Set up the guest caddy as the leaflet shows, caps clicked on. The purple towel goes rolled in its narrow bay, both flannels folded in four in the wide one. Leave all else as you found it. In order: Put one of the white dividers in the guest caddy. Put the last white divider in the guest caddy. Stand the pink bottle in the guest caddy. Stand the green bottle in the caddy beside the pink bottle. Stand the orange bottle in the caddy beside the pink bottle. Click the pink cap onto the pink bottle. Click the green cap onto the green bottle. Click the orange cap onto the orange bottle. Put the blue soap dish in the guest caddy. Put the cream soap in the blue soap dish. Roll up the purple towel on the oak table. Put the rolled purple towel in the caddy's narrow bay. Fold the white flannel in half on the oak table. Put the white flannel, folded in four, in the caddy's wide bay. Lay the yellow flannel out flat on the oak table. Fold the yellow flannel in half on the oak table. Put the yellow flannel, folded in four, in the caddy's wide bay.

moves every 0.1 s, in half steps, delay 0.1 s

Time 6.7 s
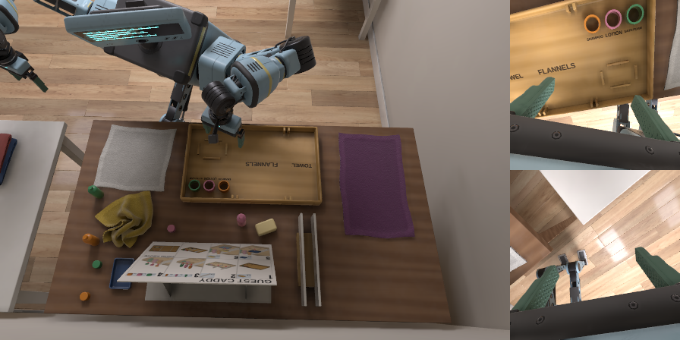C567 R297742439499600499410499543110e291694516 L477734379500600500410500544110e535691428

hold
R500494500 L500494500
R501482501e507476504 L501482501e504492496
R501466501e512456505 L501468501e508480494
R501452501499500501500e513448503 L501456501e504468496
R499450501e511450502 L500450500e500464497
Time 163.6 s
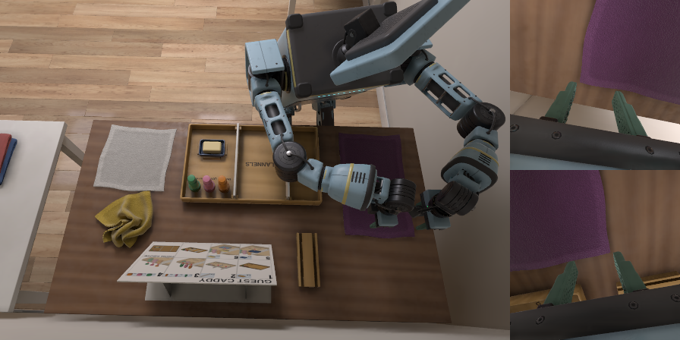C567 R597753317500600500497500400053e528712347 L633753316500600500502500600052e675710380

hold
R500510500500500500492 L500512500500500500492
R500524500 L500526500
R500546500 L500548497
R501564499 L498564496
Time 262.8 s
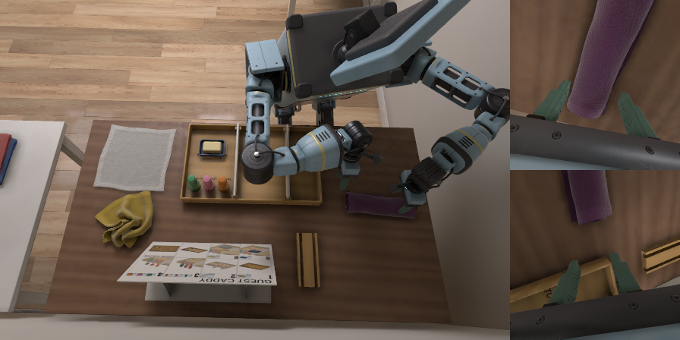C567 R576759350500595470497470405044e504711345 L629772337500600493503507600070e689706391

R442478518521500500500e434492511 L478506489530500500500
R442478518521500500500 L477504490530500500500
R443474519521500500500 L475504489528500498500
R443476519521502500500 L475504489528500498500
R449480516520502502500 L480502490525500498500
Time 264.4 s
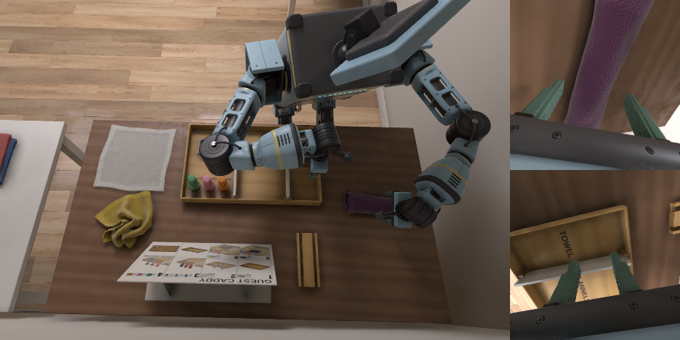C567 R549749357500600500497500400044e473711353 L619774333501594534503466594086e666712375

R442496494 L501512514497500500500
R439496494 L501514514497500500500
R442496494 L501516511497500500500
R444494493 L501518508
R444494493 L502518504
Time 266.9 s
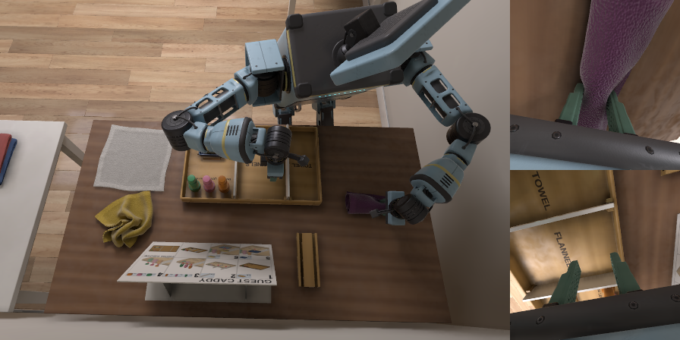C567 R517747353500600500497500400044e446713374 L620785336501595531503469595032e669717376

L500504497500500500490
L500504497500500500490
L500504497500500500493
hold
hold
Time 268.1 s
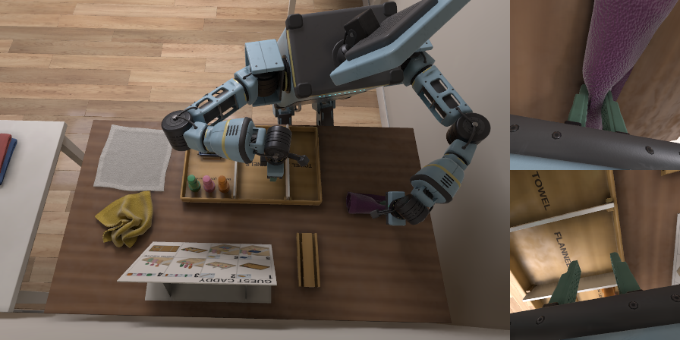C567 R517747353500600500497500400044e446713374 L620783336501596528503472596018e670715377

L500452503486500501500e524464516
L500450503485500502500
L500448503483500501500
L502446504483500501505
L503438505483500501500
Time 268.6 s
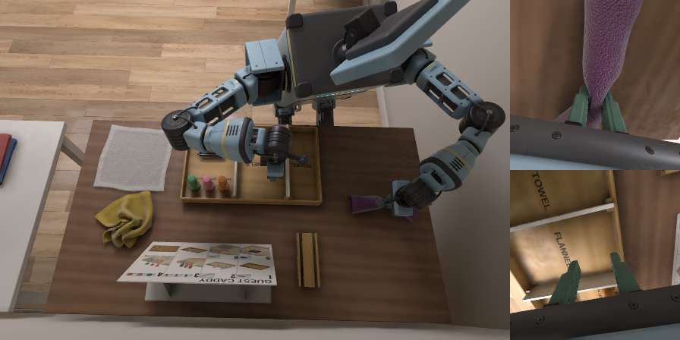C567 R517747353500600500497500400044e446713374 L620770337500599514503486599018e677706382

L505436507483498501500
L506436508483500501500e523462526
L506436508483500501500e518460524
L503440508484500500500e515468522
L503454505487500499500e509474516
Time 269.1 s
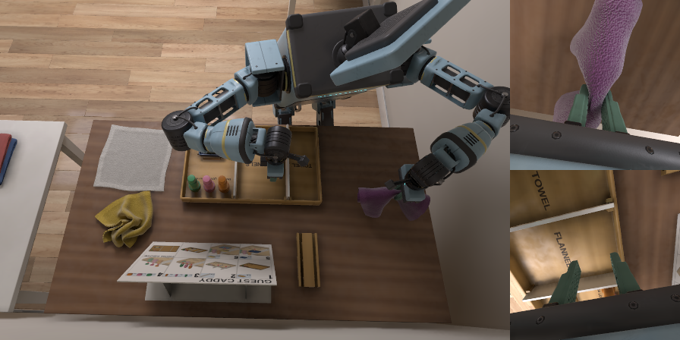C567 R517747353500600500497500400044e446713374 L621754339499600499503501600018e682698387

L503474503
L501488501497500500500
hold
hold
hold
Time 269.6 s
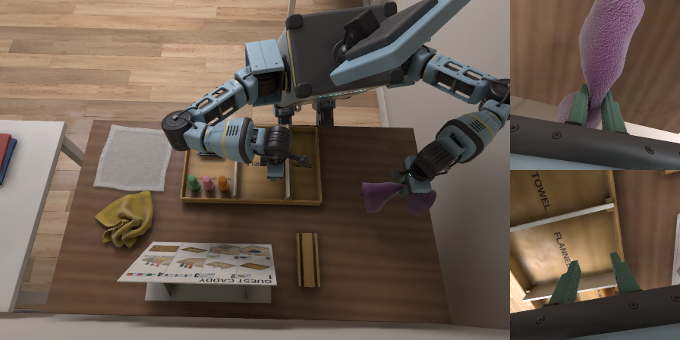C567 R517747353500600500497500400044e446713374 L622747339500600493503507600018e683694390

hold
hold
hold
hold
hold
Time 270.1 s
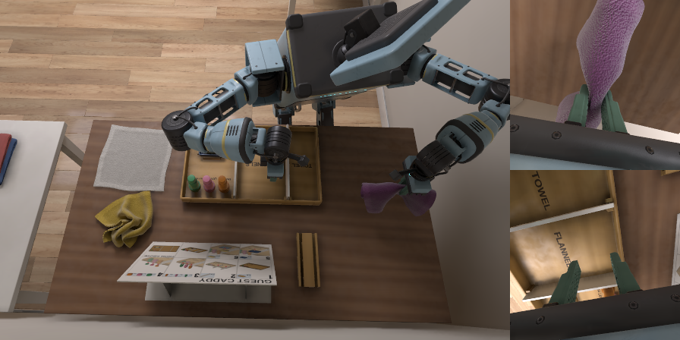C567 R517747353500600500497500400044e446713374 L622747339500600493503507600018e683694390

hold
hold
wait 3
B498498496
B490492484
L497498500 B479484467
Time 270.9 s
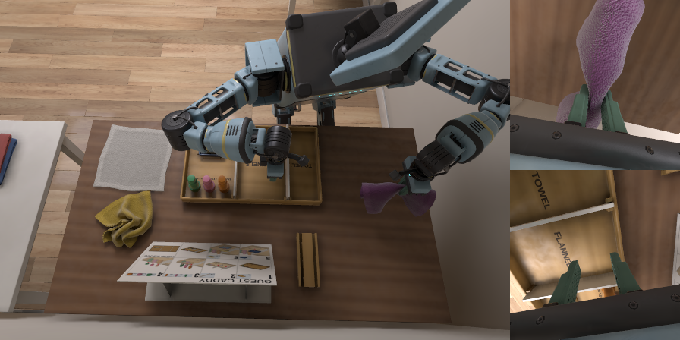C567 R515747354500600500496500400044e442713378 L620748339499600493504507600018e680694389

B470478453
B465475447
B467476449
B475481460
B485489476
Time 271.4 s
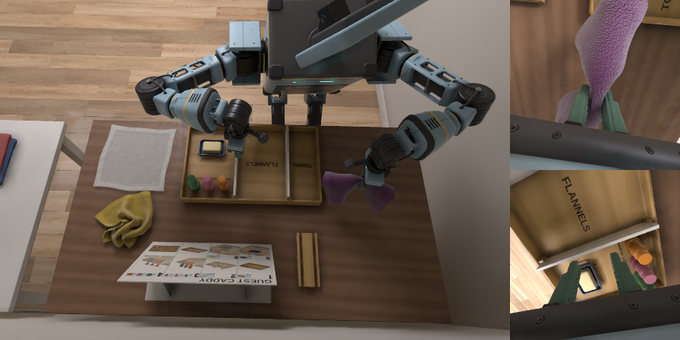C567 R483747380501600500478500402044e416713416 L583747347499600493521507597018e652694384

hold
hold
hold
hold
hold
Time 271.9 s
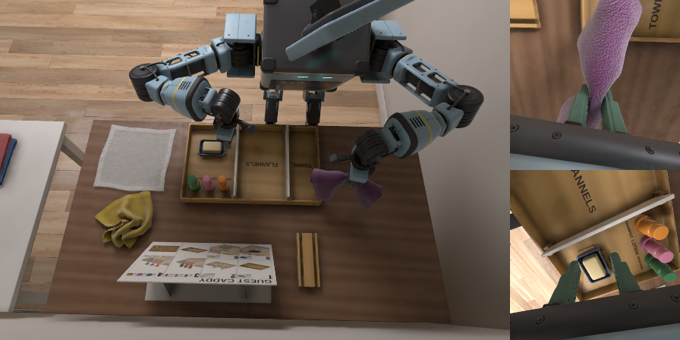C567 R480747383500600500476500403044e414713419 L579748348498600493524507597018e650694384

hold
hold
hold
hold
L500500506500504500500
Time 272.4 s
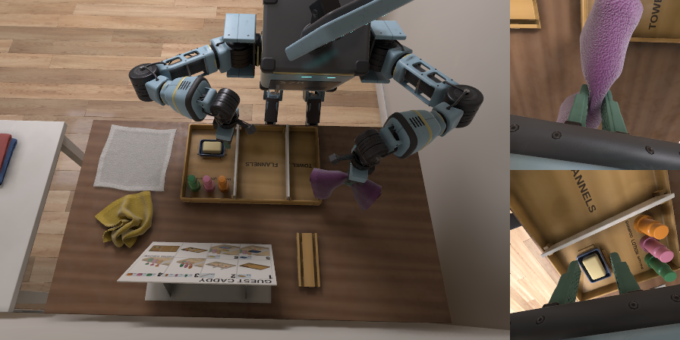C567 R480747384500600500476500403044e414713419 L579747348498600493524507597018e650694384

L502500510500510500500
L504500517500518500500
L504500522501524499500
L506498527503528500500
L506498527503530500500
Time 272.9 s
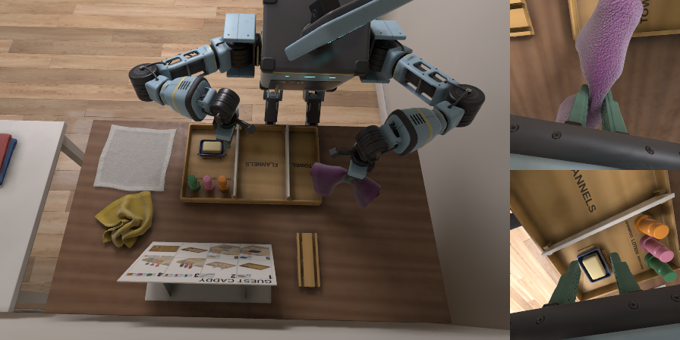C567 R479747384500600500476500403044e414713419 L580747352498600494535507593018e652694385

L506500527501530499500
L505502528501530499500
L503502527503532500500e510500506
L504500525504530498500
L503502524501530499500
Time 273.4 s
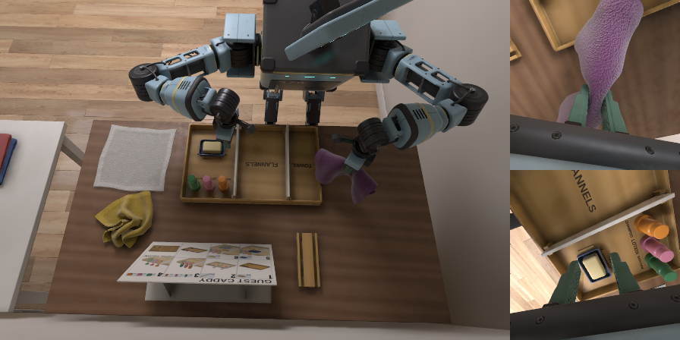C567 R479747384500600500476500403044e414713419 L581748360497600497563505578018e656695387

L501504523501530499500
L501504523501530499500
L500504521501530499500
L498506520501530499500
L497506519501530499500e504500501
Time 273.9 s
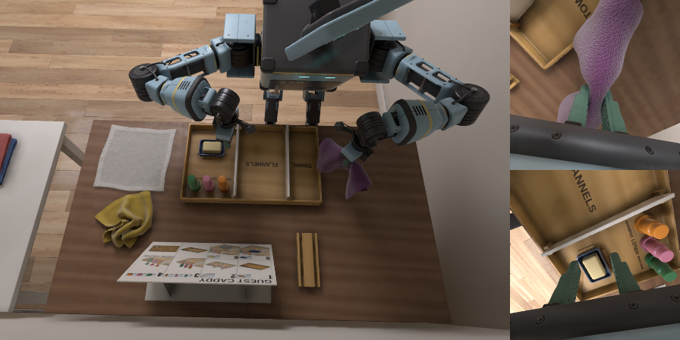C567 R479747384500600500476500403044e414713419 L581749366498600498582503557018e657697387

L498506517501530499500e501496501
L498506517501530499500
L497508519501530499500
L495508517500530500500
L497508516500530500500
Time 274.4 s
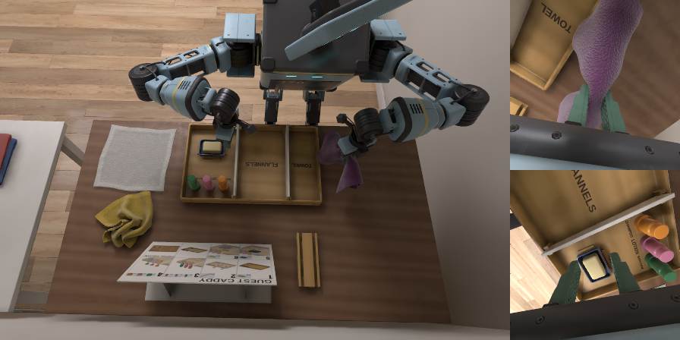C567 R479747384500600500476500403044e414713419 L581751371499600499595501532018e657698387

L497508516501530499500
L497508516501528499500
L497506516501526499500
L498504511501520499500
L499504507500514500500
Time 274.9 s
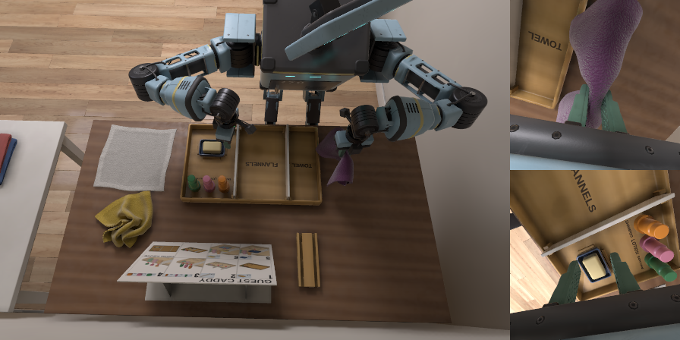C567 R479747384500600500476500403044e414713419 L580752375500600500600500509018e657700386

hold
L501500501500502500500
hold
hold
hold
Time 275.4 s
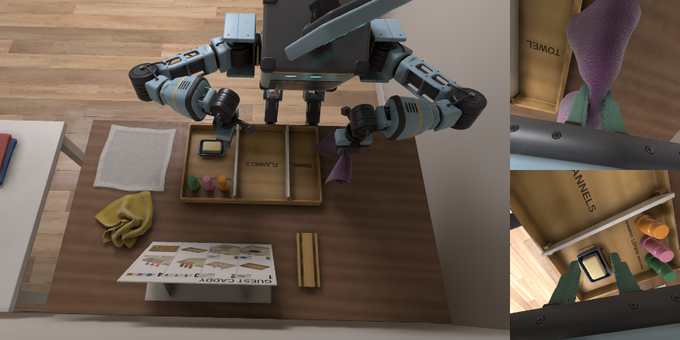C567 R479747384500600500476500403044e414713419 L580753376500600500600500503018e657700386

hold
hold
hold
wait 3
L501500501500502494500
L504502501501502490500
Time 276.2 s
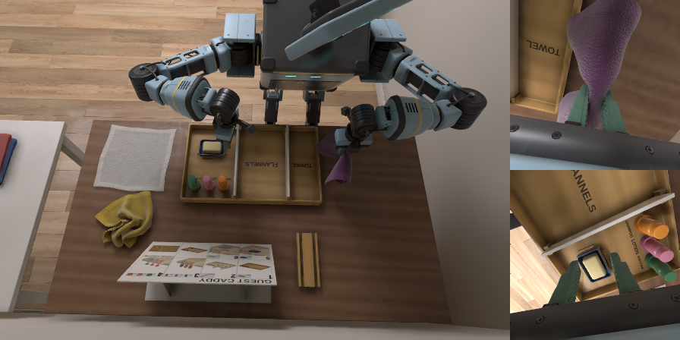C567 R479747384500600500476500403044e414713419 L580753376500600500600500503018e657700386

L510504501500500482500e478484491
L517506502500500476500e470482489
L517508502501500472500e462484485
L514512502501500469500
L506520502501500469500
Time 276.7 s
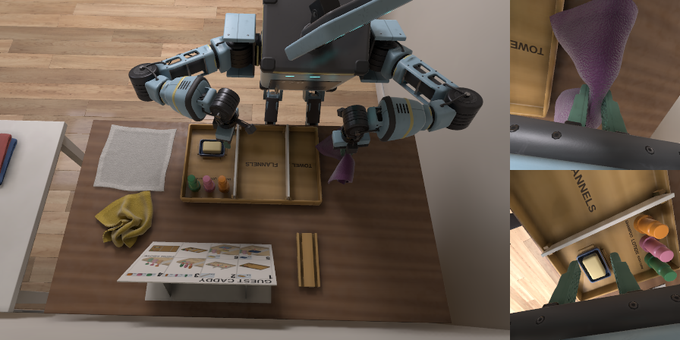C567 R479747384500600500476500403044e414713419 L583754376518598501598482502018e650697384

L496526502500500470500e441486480
L486530501500500476500e435480483
L473526500500500484500e438486485
L462516501500500497500
L456508501498500509500
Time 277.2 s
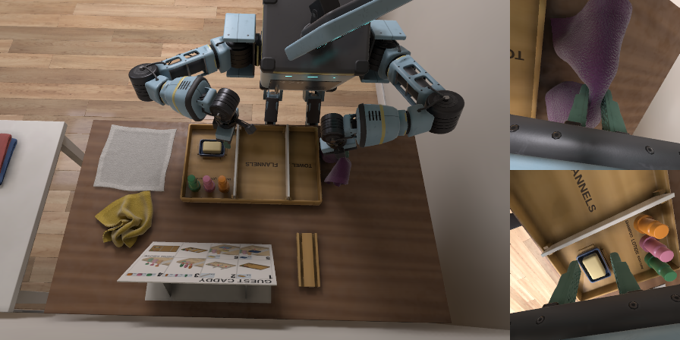C567 R479747384500600500476500403044e414713419 L580762377540591501591460502018e632694378

L451504502498502514500
L451504502500502516500
L449504500500500518500
L448504502500500521500e493506496
L448502502500500527500
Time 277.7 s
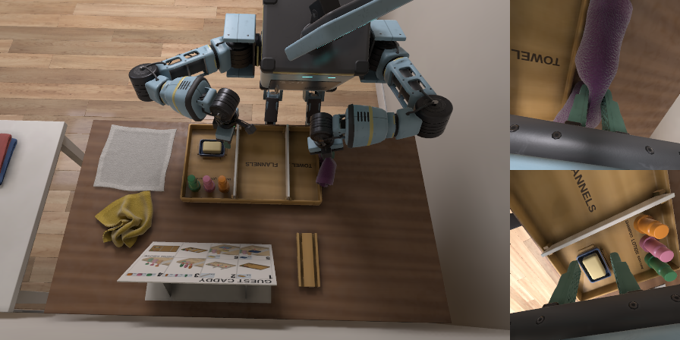C567 R479747384500600500476500403044e414713419 L566763377527596500596473502018e627696376

L451504502500500530500e512528495
L452506500500500530500
L452508500499500531500
L453512501498500530500
L459516501499500528500
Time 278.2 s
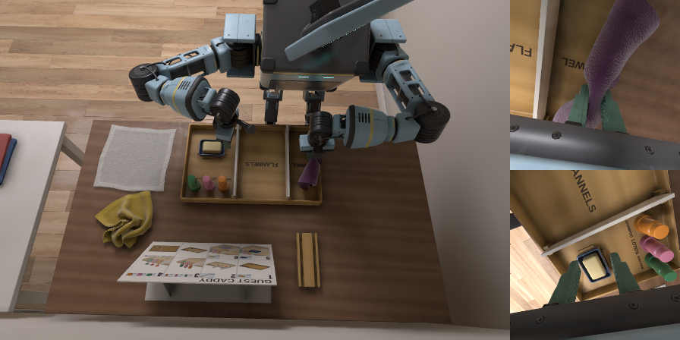C567 R479747384500600500476500403044e414713419 L552765377500600500600500502018e629703375

L470514500500500521500
L482510500499500513500
L492504501499500507500
hold
L500500500
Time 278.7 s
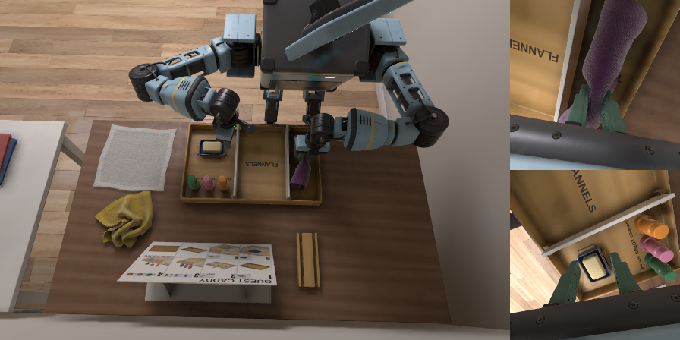C567 R479747384500600500476500403044e414713419 L546767378487599499599513502018e631707375

hold
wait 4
L503500500501498499500
L503500500501498493500
L506500500500498484500
L510498501501496477500
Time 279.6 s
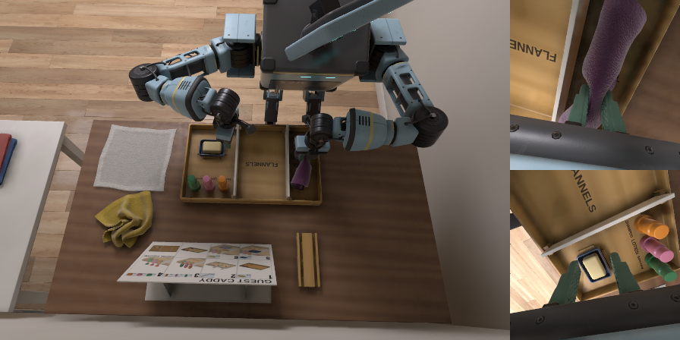C567 R480747384500600500476500403044e414713419 L547768378493600500600507503018e628706374

L511498499503494473500
L513498501501494472500e455474500
L513498501501496472500
L511496499502496470500
L511498499502496470500
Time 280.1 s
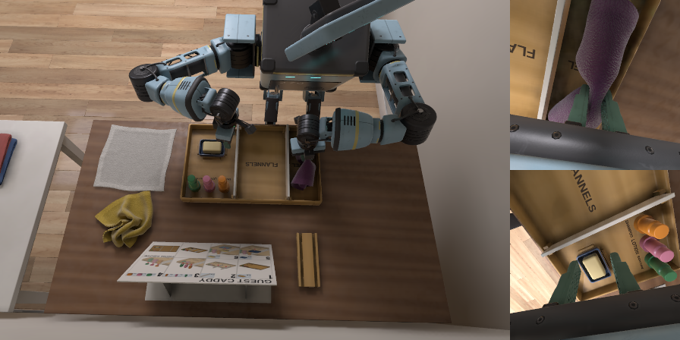C567 R479747384500600500476500403044e414713419 L550767378516599502598484507018e619702374

L510500501502496470500
L507506501503496473500
L503514500502498480500
L493520502500500494500
L480520501498500511500
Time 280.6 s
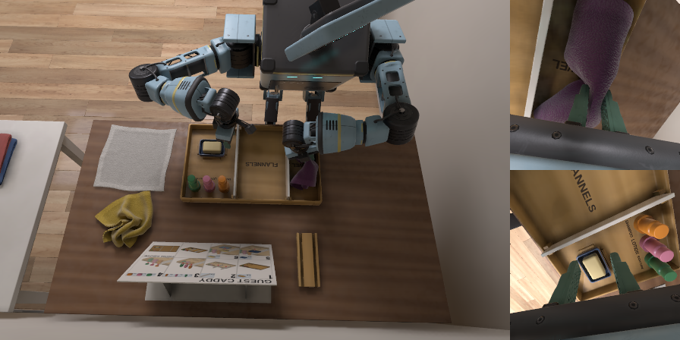C567 R479747384500600500476500403044e414713419 L552770378537593504592463510018e607702374

L476518500497502521500
L476516500497502527500e528508495
L479516500498502530500e534508498
L482518500498504530500
L487522499498502530500
